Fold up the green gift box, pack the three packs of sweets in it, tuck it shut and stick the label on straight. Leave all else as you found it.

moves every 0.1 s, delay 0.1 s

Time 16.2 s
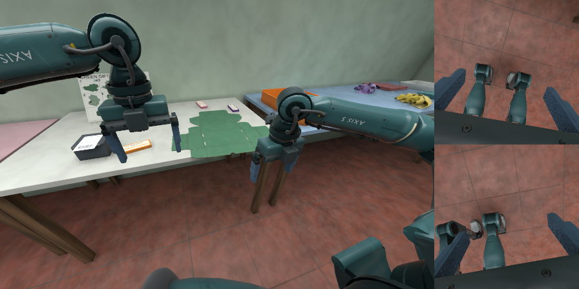C535 R540581324500600500595500532110e610537301 L460555317500600500595500531110e401511273 E481535

hold
E510503
E533511
E558519
E570523
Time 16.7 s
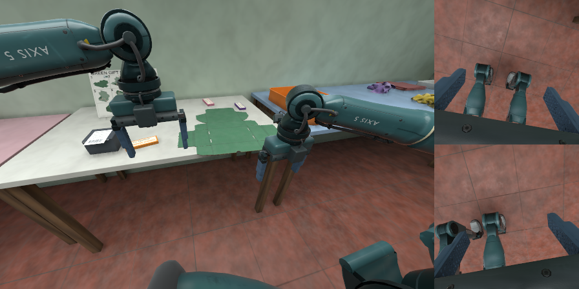C537 R550581320500600500598500521110e618537289 L471554321500600500598500520110e407510284 E488537

E561520
hold
hold
hold
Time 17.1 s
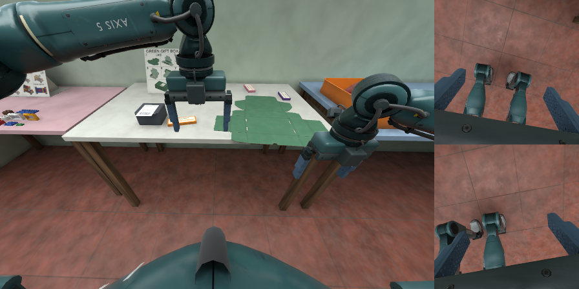C541 R568579308500600499600500500110e628535264 L490552326500600500600500500110e420508302 E500541

hold
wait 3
R500499500 L500499500
R500494500e500494500 L500494500e500494500
R500486500e500486500 L500486500e500486500
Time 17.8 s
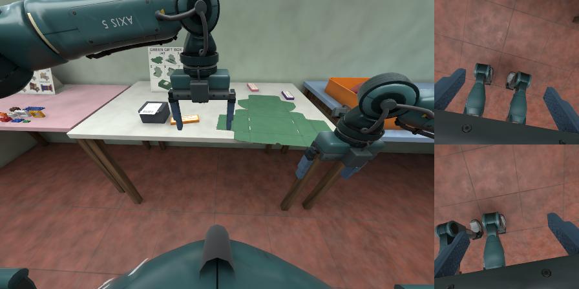C541 R568579307500600499600500500110e628534263 L491552326500600500600500499110e421508302 E500541

R500480500e500480500 L500480500e500480500
R500475500e500478501 L500475500e501477500
R500474500e500477501 L500474500e501476499
R500477500e500478500 L500477500e500478500
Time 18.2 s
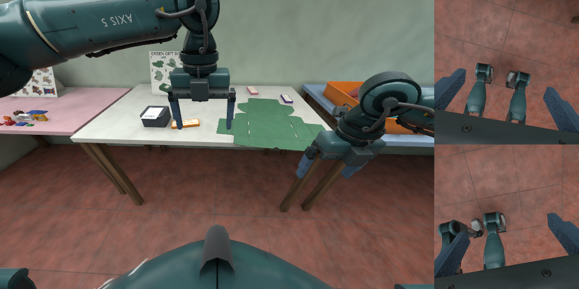C541 R568578307500600499600500500110e628534263 L491551326500600500600500499110e421506302 E500541

R500479500e500479500 L500479500e500479500
R500478500e500479500 L500478500e500479500
R500480500e500480500 L500480500e500480500
R500480500e500480500 L500481500e500480500
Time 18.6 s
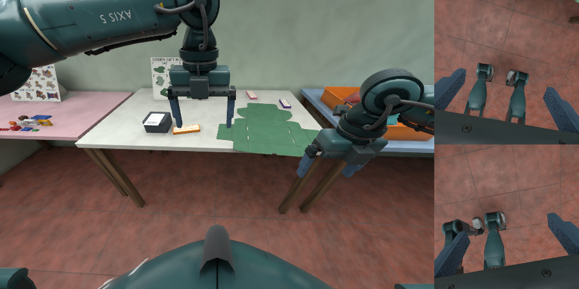C541 R568577307500600499600500500110e628534263 L491550326500600500600500499110e421506302 E500541

R500481500e500480500 L500481500e500480500
R500480500e500479500 L500480500e500480500
R500483500e500481500 L500483500e500482501
R500490500e500485499 L500490500e499486501
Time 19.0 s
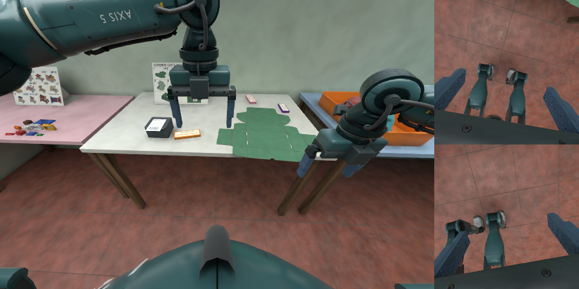C541 R568577307500600500600500500110e628534263 L491551326500600500600500499110e421507302 E500541

hold
hold
hold
hold
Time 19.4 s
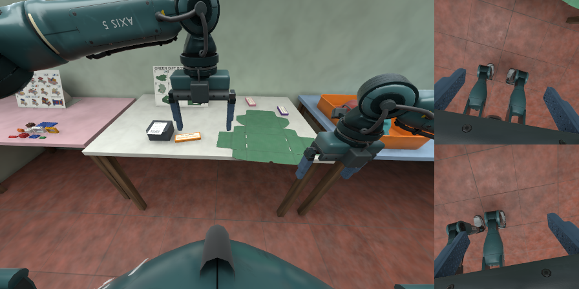C541 R568579307500600499600500500110e628535263 L491552326500600500600500499110e421508302 E500541

hold
B501499500
B506496499
B513491497
B521486495
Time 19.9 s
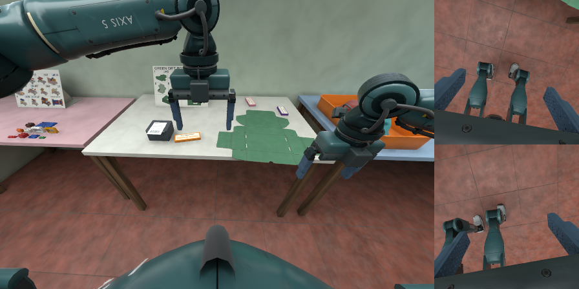C541 R569579307500600500600500500110e629535264 L491552326500600500600500499110e422508304 E500541

B528481494
B534477493
B540472492
B544469490
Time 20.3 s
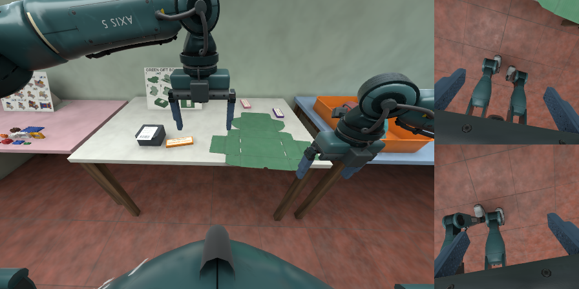C541 R569579307500600500600500500110e630535265 L491552326500600500600500499110e423508305 E500541

B548467489
B551465489
B553464489
B553463489
